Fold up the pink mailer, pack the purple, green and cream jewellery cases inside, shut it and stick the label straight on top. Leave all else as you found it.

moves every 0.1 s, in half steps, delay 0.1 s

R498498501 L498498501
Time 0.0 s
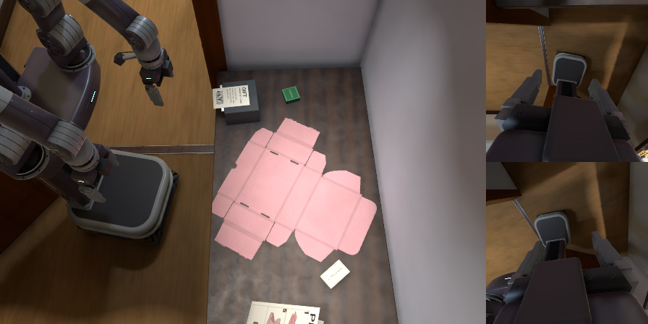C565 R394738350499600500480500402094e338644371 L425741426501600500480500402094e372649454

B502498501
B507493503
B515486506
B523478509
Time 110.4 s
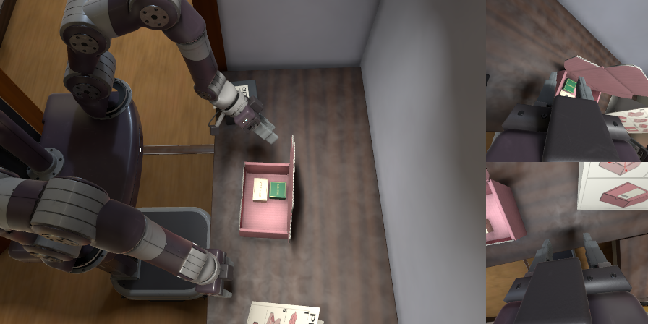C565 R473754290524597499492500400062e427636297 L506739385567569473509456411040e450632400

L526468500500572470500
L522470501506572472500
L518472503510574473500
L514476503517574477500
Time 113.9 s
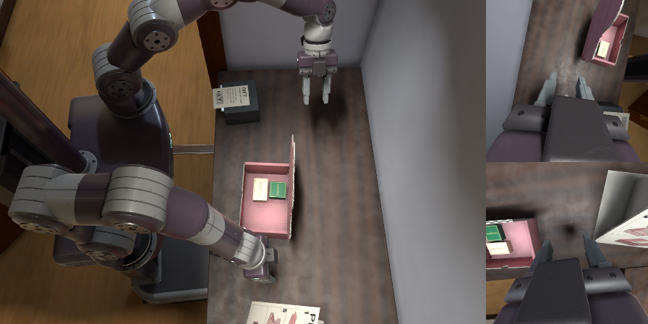C565 R498753298525597501502500400062e452636301 L533725401502585447400500497040e477639416

hold
hold
hold
R514484489500504498500 L494496500
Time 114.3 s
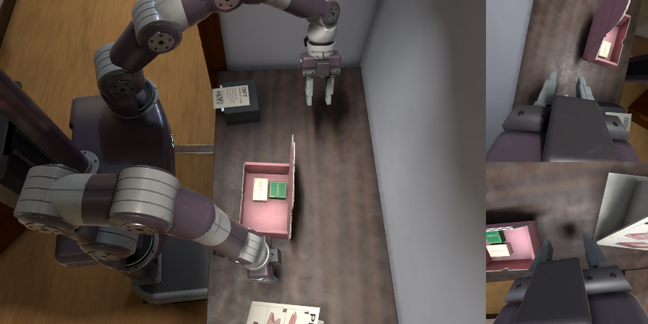C565 R501754298524597501502500400062e453636301 L535726401501585447400499497040e478640416

R543472477500510498506
R567468472500520500500
R579472473502530502508
R589484479502544502500
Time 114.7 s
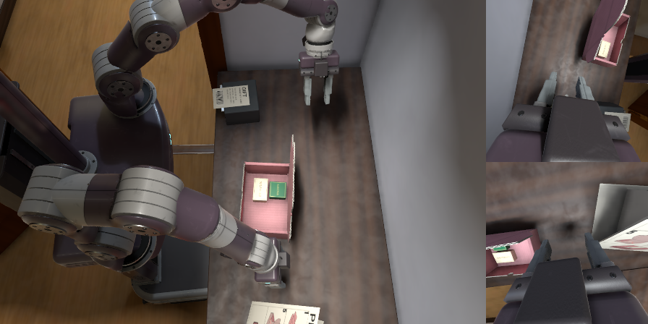C565 R508749294525597499495500400068e458634299 L534726401501585447400500497040e478640416

R593494483500556500506
R597504483492566496500e566540514
R595510477484570491505e563552520
R589518463480572489500
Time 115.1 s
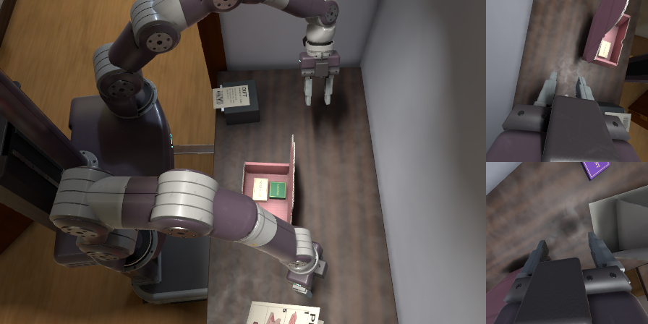C565 R527748290522597490458500409080e470638300 L534726401501585447400500497040e478640416

R580522451480572487503
R564526438482570489500
R550534430486566490503
R543538425488564488500
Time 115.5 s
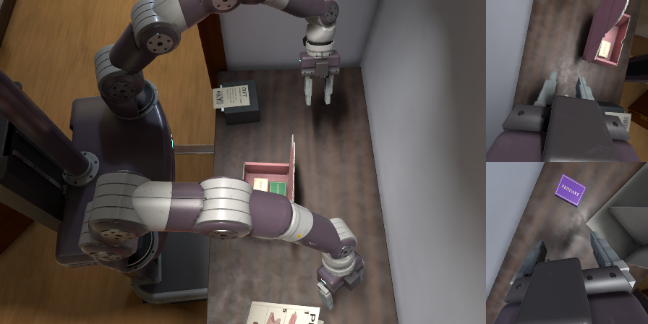C565 R544753280516593467419493442088e483653302 L534726401501585447400500497040e477640416

R539538425488562488500
R532532433490552488500
R524526447492542488500
R513514470494524490500e518534489
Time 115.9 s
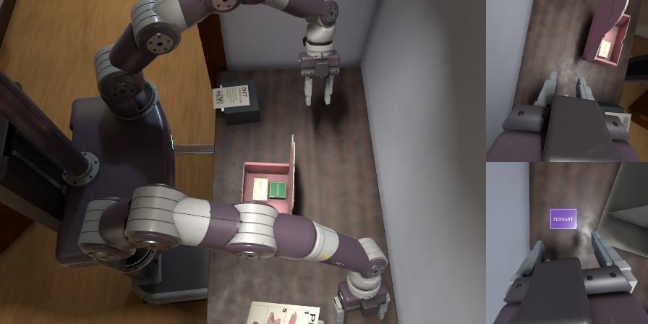C565 R553762264504589455401497486091e493673296 L535726401501585447400500497040e477640416

R502504490
hold
hold
hold
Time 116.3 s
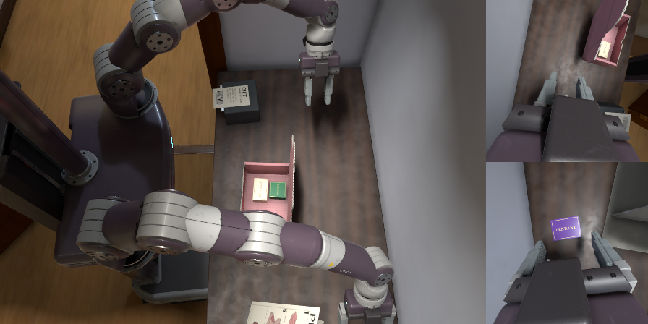C565 R554764261503588453400500493091e494674296 L534726401501585447400500497040e478640416

hold
R500496502
R500496502
hold
hold
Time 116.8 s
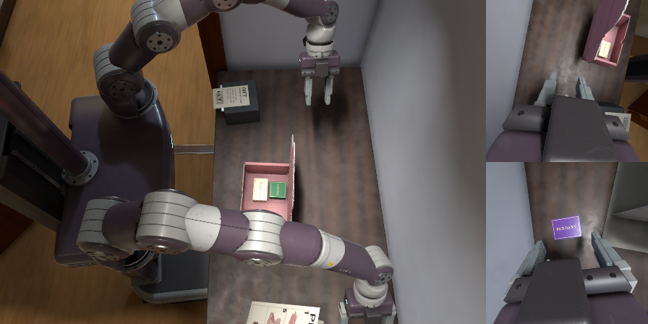C565 R555763261504588453400500493091e494674296 L534726401501585447400500497040e478640416

R500520490500502500500
R503542478500504500500
R501556470500504500500e517552483
R501554470500504500500
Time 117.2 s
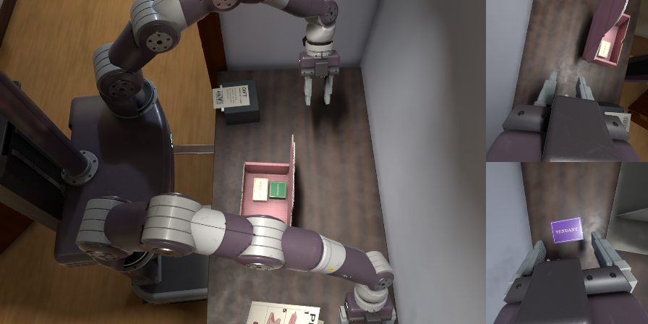C565 R555769259502588453400500495091e495679295 L534726401501585447400500497040e478640416

R501548474
R499536480
R498520488
hold
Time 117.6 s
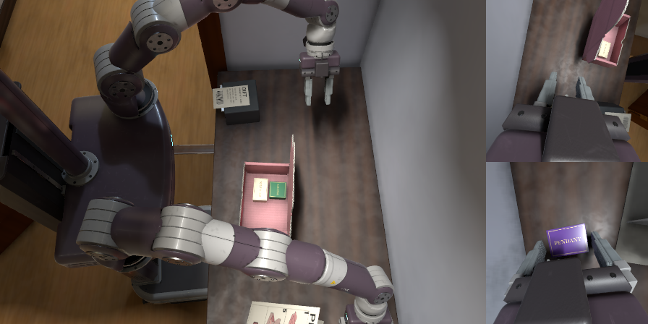C565 R556779253501588453400500497091e497690291 L534726401501585447400500497040e478640416

hold
R496498502500500498474
hold
hold
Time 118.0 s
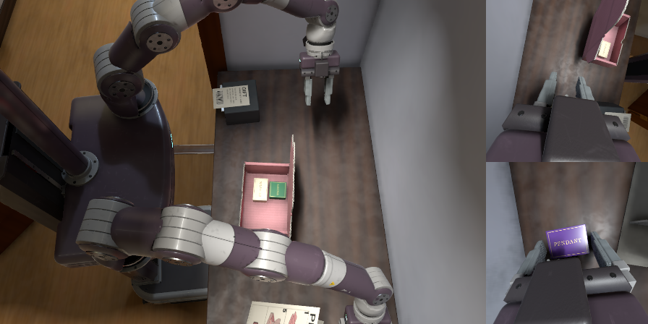C565 R556779253502588453400501496075e497689291 L534726401501585447400500497040e478640416

hold
hold
hold
R498498500500500500490
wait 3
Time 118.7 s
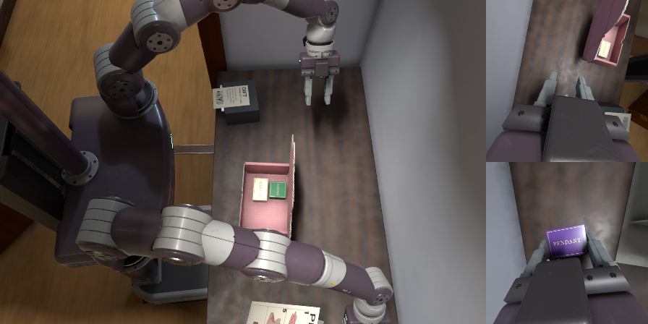C565 R556779253502588453400501496073e497689291 L534726401501585447400500497040e478640416

hold
hold
hold
hold
R496498502
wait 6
R498468510
R497444516
R498450514
